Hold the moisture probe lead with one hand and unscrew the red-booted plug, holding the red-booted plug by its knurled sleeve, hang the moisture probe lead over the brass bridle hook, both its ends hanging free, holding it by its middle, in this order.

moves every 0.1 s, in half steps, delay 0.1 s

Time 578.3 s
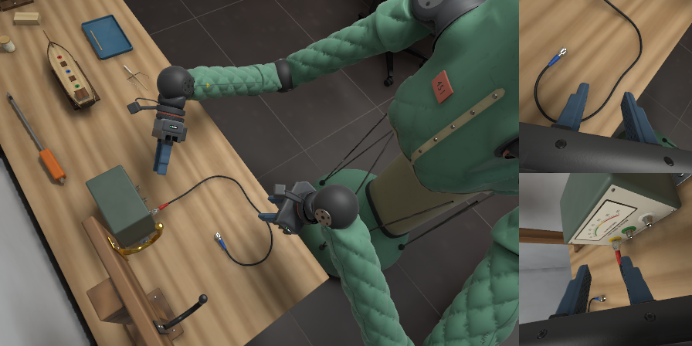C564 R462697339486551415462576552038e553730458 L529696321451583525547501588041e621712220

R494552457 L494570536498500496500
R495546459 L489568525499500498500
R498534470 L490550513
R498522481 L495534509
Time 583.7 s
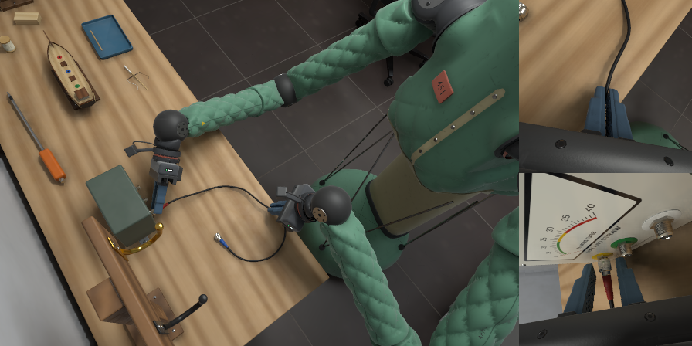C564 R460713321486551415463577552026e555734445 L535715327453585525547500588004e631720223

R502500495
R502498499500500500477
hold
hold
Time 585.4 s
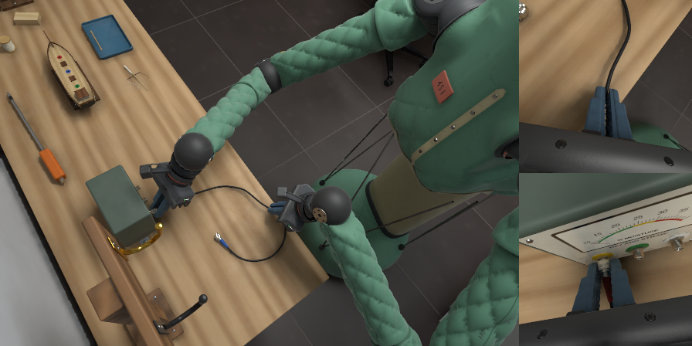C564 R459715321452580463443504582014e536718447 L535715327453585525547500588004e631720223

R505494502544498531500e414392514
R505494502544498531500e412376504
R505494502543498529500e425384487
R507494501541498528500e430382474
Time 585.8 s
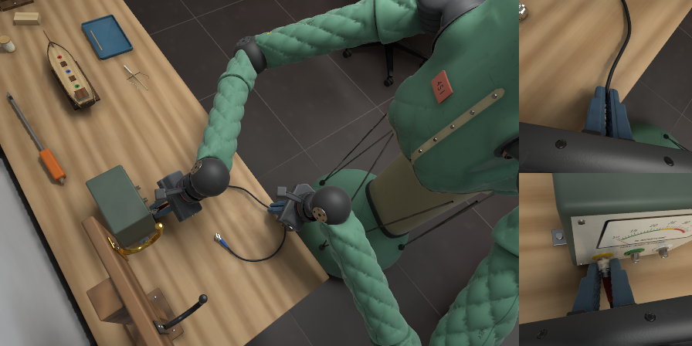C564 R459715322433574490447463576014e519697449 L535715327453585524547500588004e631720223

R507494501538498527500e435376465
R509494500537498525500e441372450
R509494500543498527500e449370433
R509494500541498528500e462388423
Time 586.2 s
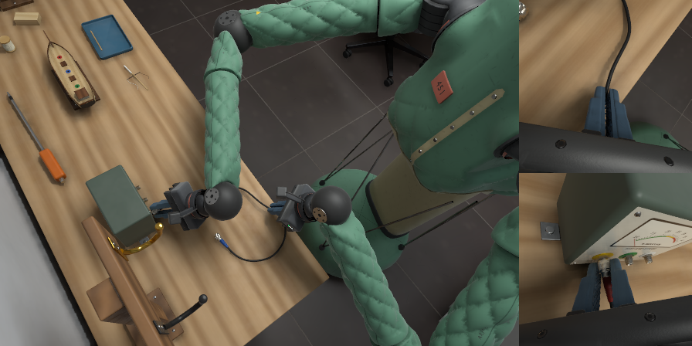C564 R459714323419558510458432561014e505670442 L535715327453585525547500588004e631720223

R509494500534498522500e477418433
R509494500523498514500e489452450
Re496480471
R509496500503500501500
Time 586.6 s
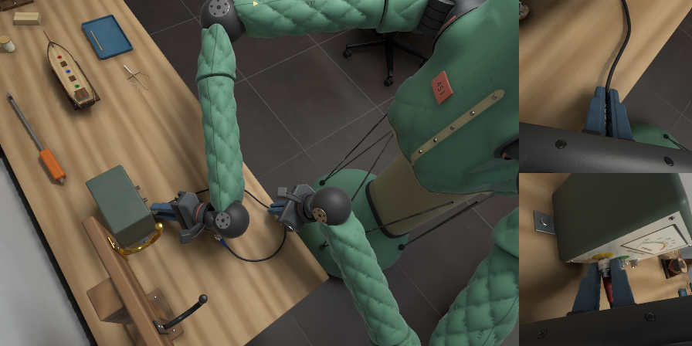C564 R458714323411539522472413541014e499651430 L535715326453585525547500588004e631720223

hold
hold
R506496499499500498510e500496489
R505496498497498497509e498486490
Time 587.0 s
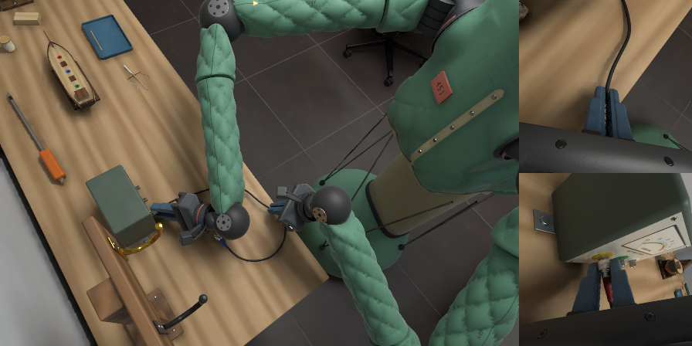C564 R458714323410538523473412540014e499650429 L535715327453585525547500588004e631720223

R504496498478498485500e493462505
R505498496456500469500e492450536
R503500501435500452500e499482583
R504502500420500441500
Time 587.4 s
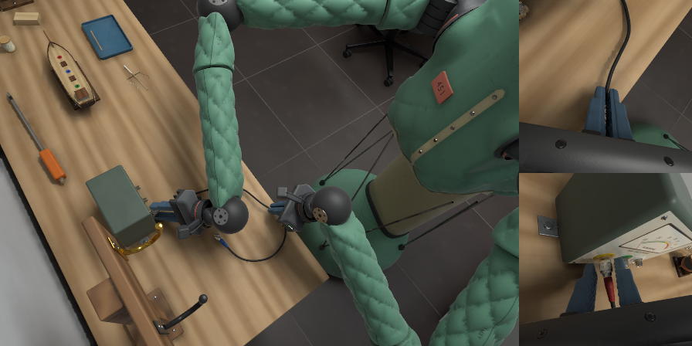C564 R459714322415551515463423553023e498642432 L535715326453585525547500588004e631720223

R503500501414500439500
R502500499414498437500e535568629
R503498497414498437500
R503496497413500440500e547574608
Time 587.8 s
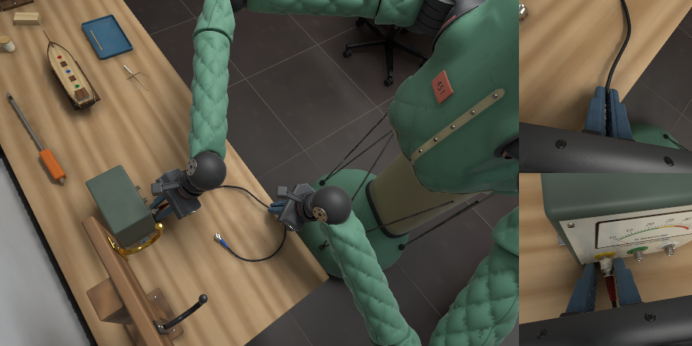C564 R460715321446580474443487581023e502651459 L535715327453585524547500588004e631720223

R504496498420500448500
R504494498428498451500
R502494499434498455500
R502494499440500458500
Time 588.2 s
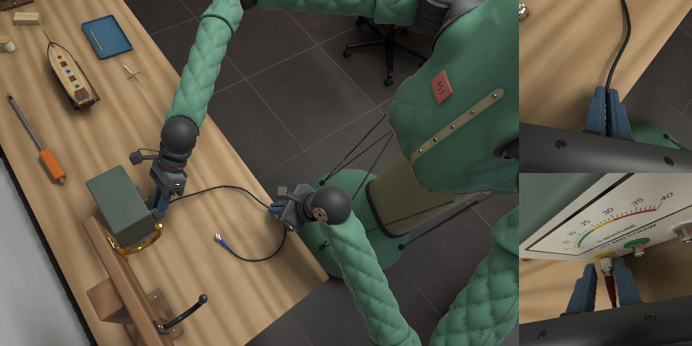C564 R460714320477567429452555568023e512665478 L535715327453585524547500588004e631720223

R501494502453502468477
R499494503474502485500
R500496500
hold
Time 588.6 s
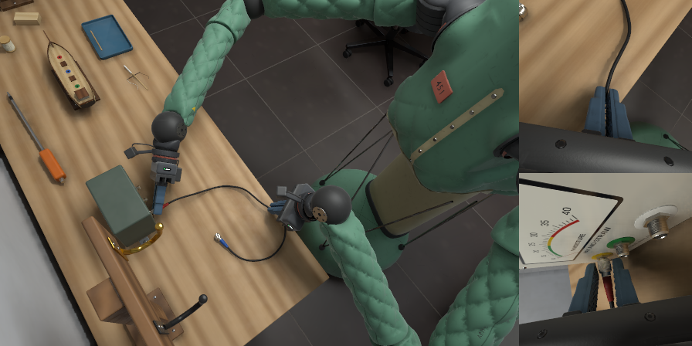C564 R460714321489544411469583545014e519676484 L535715327453585524547500588004e631720223

R502496499507500506500e489484490 L502498499
R502498499522500516500
R503500501539498529500
R503500501549498537500
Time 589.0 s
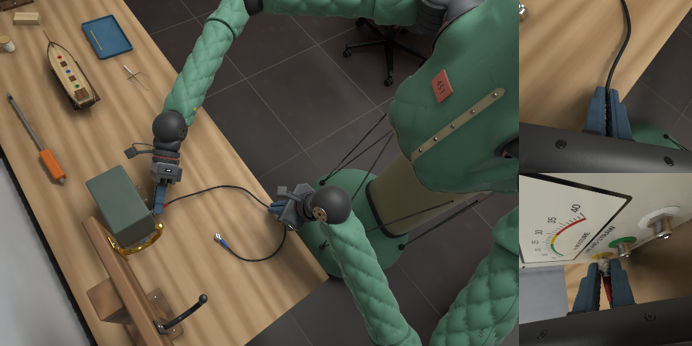C564 R460714321487550415465578552014e516670483 L535715327453585524547500588004e631720223

R501500502558498542500
R501500502561498545500
R501500502567498549500e458444420
R501498502570496550500
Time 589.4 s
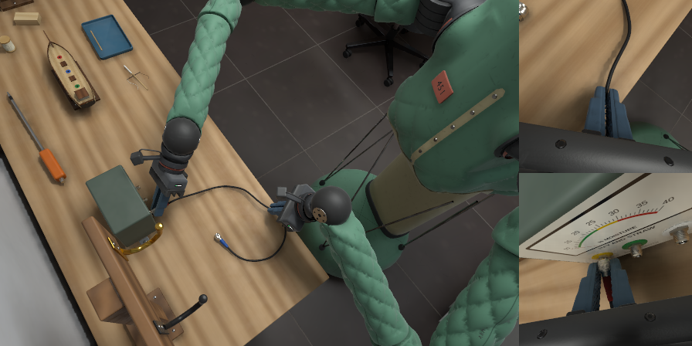C564 R460715321467575443447536577014e508658474 L535715326453585524547500588004e631720223

R501498502573496551500
R501496502569496548500e468450387
R501496502569498548500
R501496502569498548500
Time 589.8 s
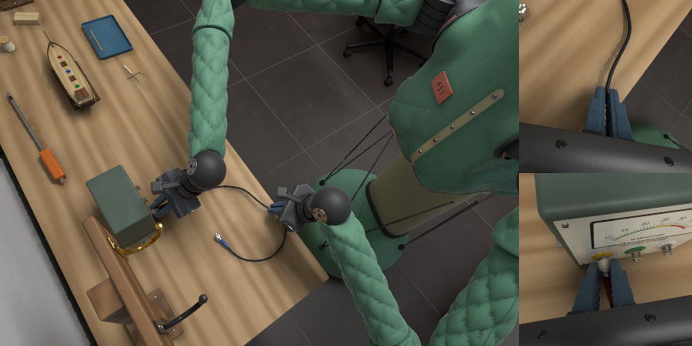C564 R459715322437576485446470579014e500645453 L535715326453585525547500588004e631720223

R501494502571498547500e488456368
R503494501562498541500e494442372
R502494499549498531510e501432382
R502494499528498518509e503452422
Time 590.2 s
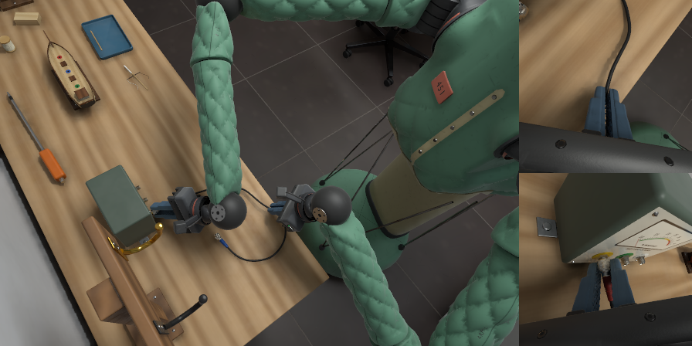C564 R459714323414548518466421551014e497633427 L535715326453585525547500588004e631720223

R502496499511498506500
hold
R502498504497500497500
R503500503478500485500
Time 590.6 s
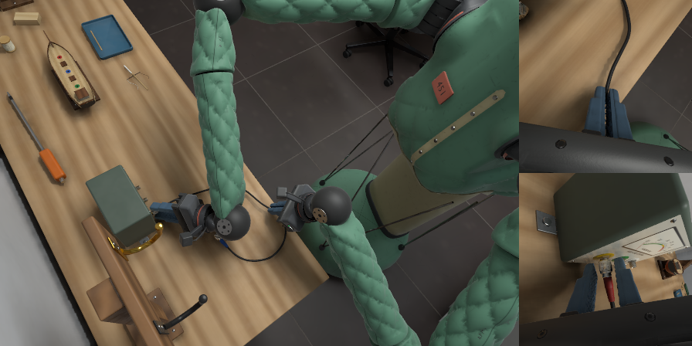C564 R459714322411538523472412539023e497626417 L535715327453585525547500588004e631720223

R503500501459500472500
R501500502437500456500
R504502500421498445500e506550644
R504500498414498439500
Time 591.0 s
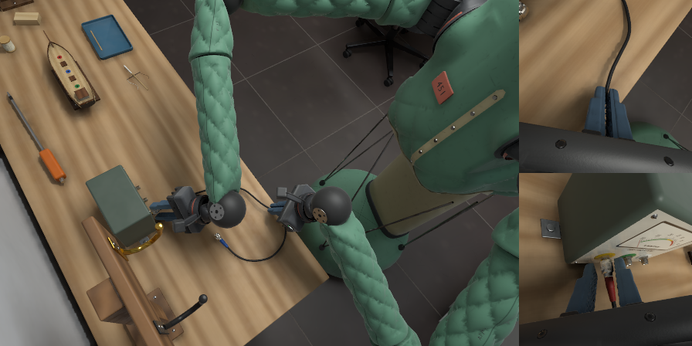C564 R459714322420560509457434561023e497630433 L535715326453585525547500588004e631720223

R505498496414498439500e527568641
R503498497414498437500
R505496496414498439500e541576613
R504496498422500447500
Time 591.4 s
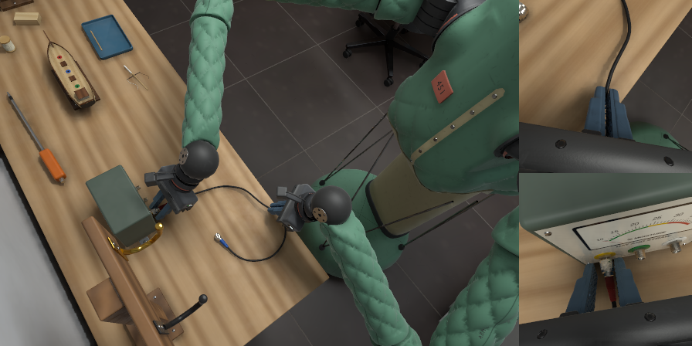C564 R460715321454580462442505582023e502643464 L535715327453585525547500588004e632720223

R504494498435500456500e532554562
R504496498441500460500
R502494499447500464500
R502494499452500466500
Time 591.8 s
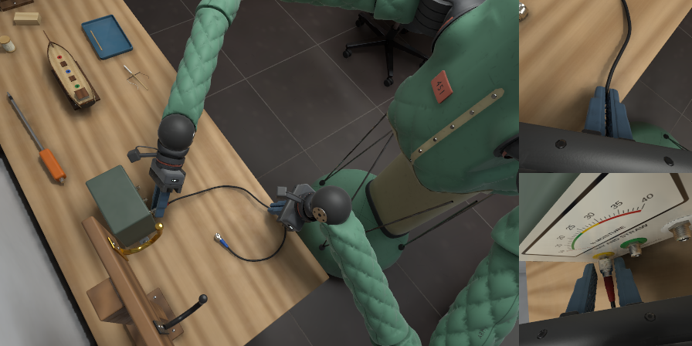C564 R460714320480563425455562564023e509655480 L535715327453585524547500588004e631720223

R502492499463500475477
R501496502479500487500
hold
R504496498498500501500
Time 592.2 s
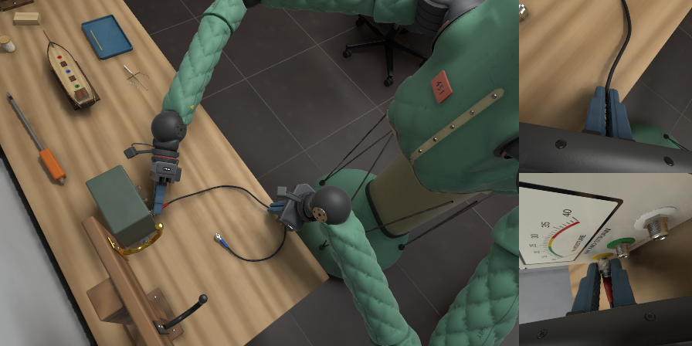C564 R460714321490544411469584545014e515667484 L535715327453585524547500588004e631720223

R504498498507500506500
R504498500522500516500e479460481
R504500500536500528500
R504500500545498533500
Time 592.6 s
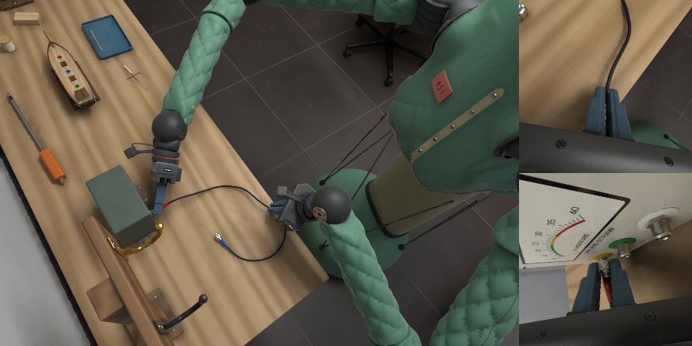C564 R460714321487550414465579551014e513662483 L535715327453585524547500588004e631720223

R504500500548498536500
R505500502554498539500
R505500502562498543500e465450426
R503500503567498547500e462438408
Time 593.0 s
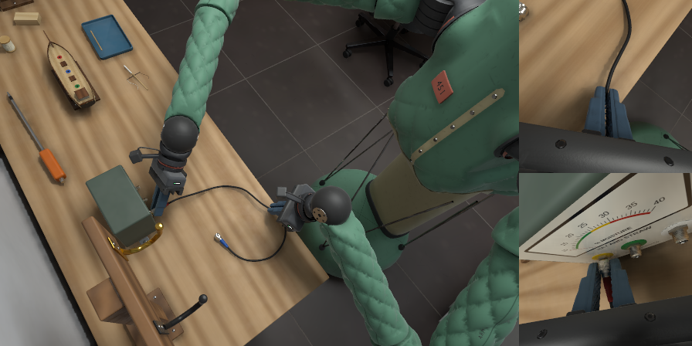C564 R460714321470572438448542575014e507650475 L535715326453585524547500588004e631720223

R503500503570496550500
R504498505572496549500e468444383
R504498505571498547500
R504496505572498549500e482454364
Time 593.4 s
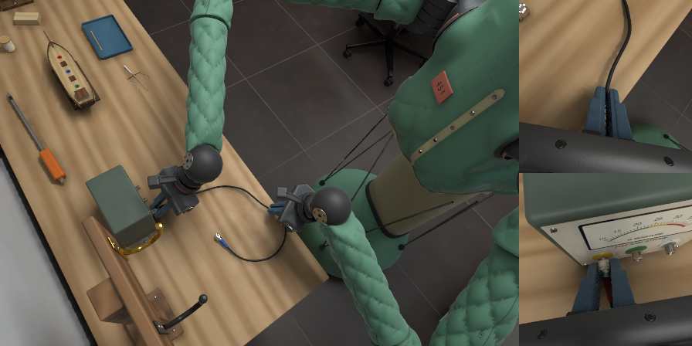C564 R459714322441578479444479580014e499636455 L535715326453585525547500588004e631720223

R504496505572498549500
R504496505568498545500
R506494504558500538500
R506494504539500524500e506490419
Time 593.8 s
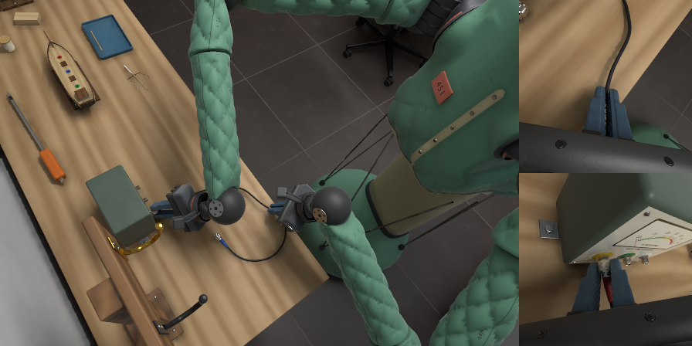C564 R459714323416552514463425554014e497627427 L535715326453585525547500588004e631720223

R506496504518500512500
hold
hold
hold
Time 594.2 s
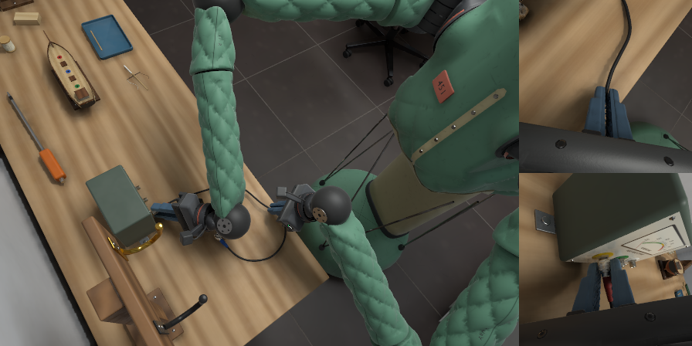C564 R459714323410538522472413540014e497625417 L535715327453585525547500588004e632719224

R505496502500500500510
R503498501497500497509
R502498499480500485500
R502500499458500468500
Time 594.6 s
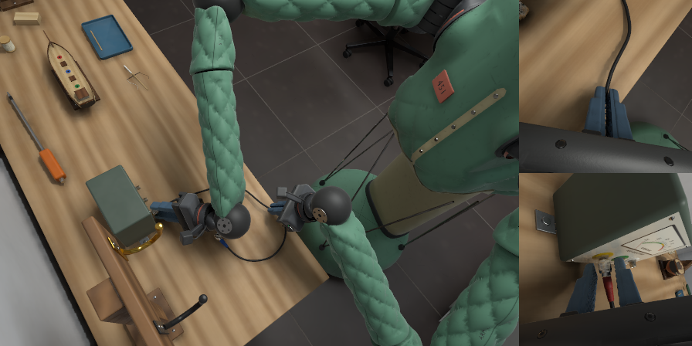C564 R459714323411539522472413541024e497625417 L535715326453585525547500588004e632719223

R503502501436500454500
R503502501420500443500e506554648
R504502500414500439500e517564652
R505500498412500438500e527570646
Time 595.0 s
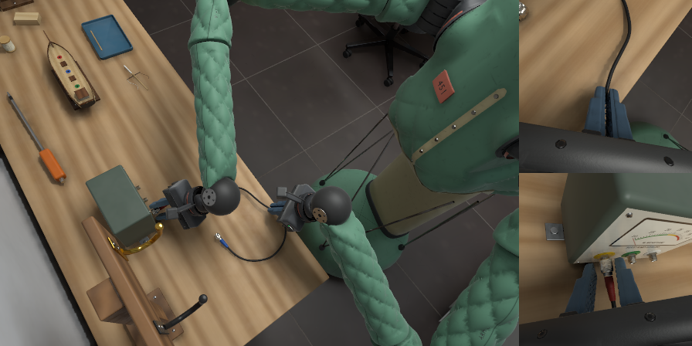C564 R459714322428570498450450571023e497631441 L535715327453585525547500588004e632720223

R505498496412498438500
R505496496413498440500e541580613
R504496498422500447500
R502494499437500456500
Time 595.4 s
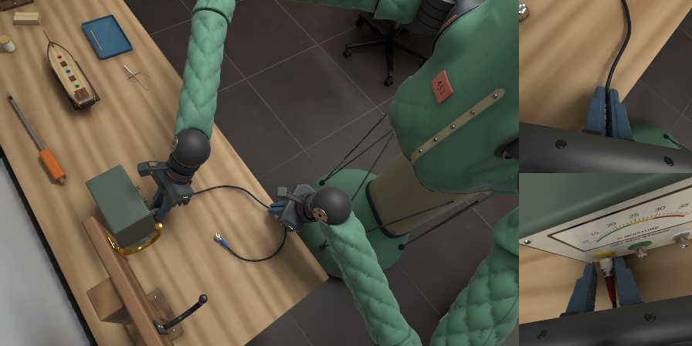C564 R460715321463578449445526579023e504646470 L535715326453585525547500588004e632720223

R504494498444498461500e526550539
R503494497448498466500
R502494499454500470500
R502496499464502477477
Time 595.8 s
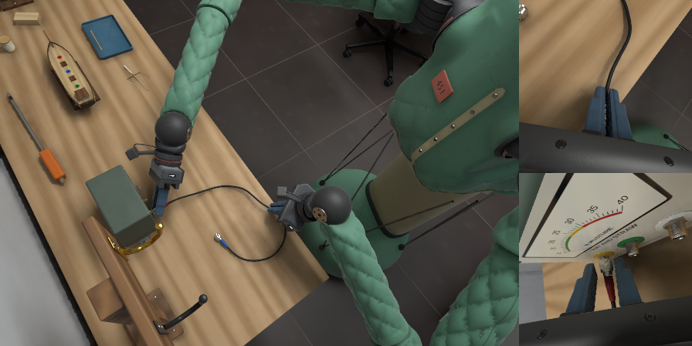C564 R460714321484557419459571558023e511656481 L535715327453585525547500588004e632720223

R501498502478502485500
hold
hold
R504496500504500505500
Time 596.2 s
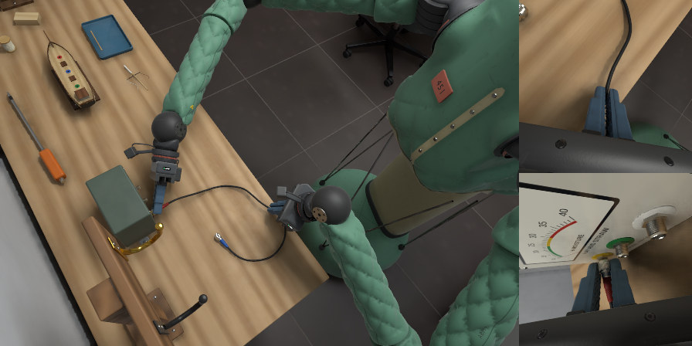C564 R460714321490543411469584544014e515667484 L535715327453585524547500588004e632720223

R504498500520500515500e477456482
R504500500535498526500
R504500500545498533500
R503500501548498534500
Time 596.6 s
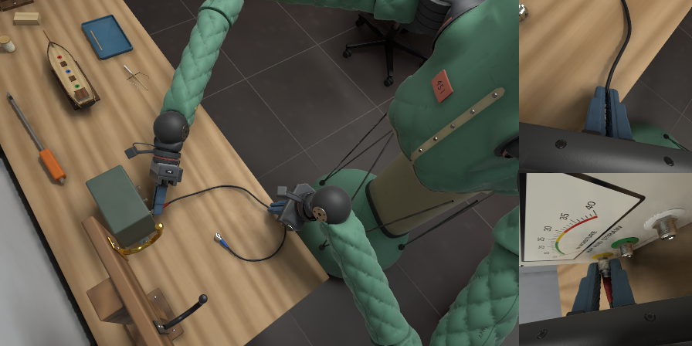C564 R460714321484555418461573556014e511656482 L535715327453585524547500588004e632720223

R503500501551498537500
R503500503560498542500
R503500503567498547500e463442411
R501498502570498550500
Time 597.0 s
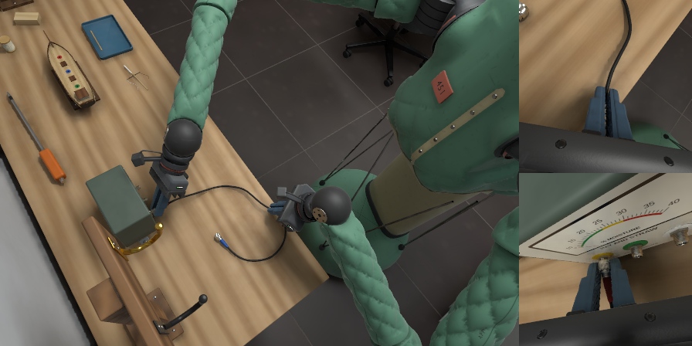C564 R460714321465576445446531578014e505645472 L535715326453585524547500588004e632720223

R501498502572498549500
R502496504572498549500e474448372
R502496504570496550500
R502496504571498547500e490460362
